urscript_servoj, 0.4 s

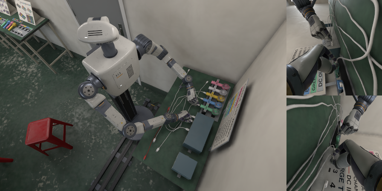R joints 44 1 -94 60 -44 -11 35, 538 197 52, 79 23 -57, -22 97 9, 2, tips 15 35 124, 16 60 125, 6 45 62, -10 43 56, -22 41 51. L joints -11 40 -10 83 -53 27 19, 502 352 52, 83 11 -55, -21 97 -12, 2, tips 14 -34 124, 16 -56 125, 6 -45 62, -10 -43 56, -22 -42 51. Torso joints 859. Base. Camera 647 -280 1214, -41 30 -86, 73 68 -11
servoj([0.7611, 0.0185, -1.6418, 1.0414, -0.7592, -0.1988, 0.6118]) # right
rq_move(250) # right
set_thumb([0.015, 0.035, 0.124]) # right
set_index([0.016, 0.060, 0.125]) # right
set_middle([0.006, 0.045, 0.062]) # right
set_ring([-0.010, 0.043, 0.056]) # right
set_little([-0.022, 0.041, 0.051]) # right
servoj([-0.1922, 0.7028, -0.1823, 1.4512, -0.9277, 0.4626, 0.3384]) # left
rq_move(250) # left
set_thumb([0.014, -0.034, 0.124]) # left
set_index([0.016, -0.056, 0.125]) # left
set_middle([0.006, -0.045, 0.062]) # left
set_ring([-0.010, -0.043, 0.056]) # left
set_little([-0.022, -0.042, 0.051]) # left
set_torso([0.859])
set_base([0.000, 0.000, 0.0000])

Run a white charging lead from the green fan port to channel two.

servoj([0.7807, 0.0118, -1.6675, 1.0251, -0.7407, -0.1875, 0.6046]) # right
rq_move(255) # right
set_thumb([0.019, 0.064, 0.110]) # right
set_index([0.021, 0.031, 0.111]) # right
set_ring([-0.010, 0.043, 0.055]) # right
set_little([-0.021, 0.041, 0.051]) # right
servoj([-0.1765, 0.7193, -0.2019, 1.4443, -0.9425, 0.4621, 0.3441]) # left
rq_move(255) # left
set_thumb([0.016, -0.047, 0.120]) # left
set_index([0.018, -0.044, 0.120]) # left
set_middle([0.006, -0.045, 0.063]) # left
set_little([-0.021, -0.041, 0.051]) # left
set_base([0.000, 0.000, 0.0001])
